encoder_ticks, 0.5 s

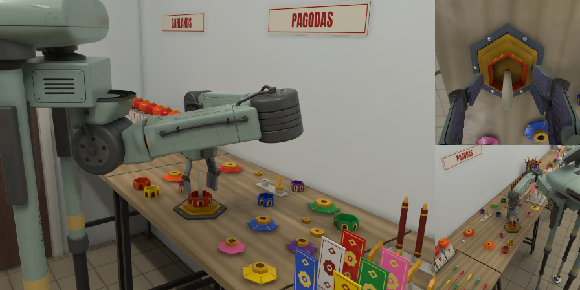R joints 18 102 -87 136 -80 84 -1, 431 259 72, 0 0 -100, 87 50 0, 71. Torso joints 618. Base. Camera 402 -844 507, 7 96 -27, 100 -7 1
2248,3204,1062,3601,1141,3002,2035,71,618,0,0,2048

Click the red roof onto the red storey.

2238,3247,1179,3539,1258,3068,2000,63,617,0,0,2048
